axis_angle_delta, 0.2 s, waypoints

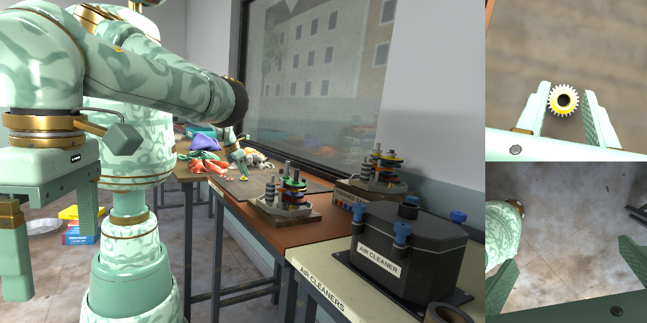R 141 -580 165, 0 0 -100, 0 -100 0, 110. L 397 287 37, 46 19 -87, 37 -93 0, 35. Base. Camera 322 -858 338, 5 98 -21, 100 -4 6

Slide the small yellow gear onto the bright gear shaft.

right position: 0.0 0.0 0.0
left position: 0.0 0.0 -0.8
base: 0.0 0.0 0.0
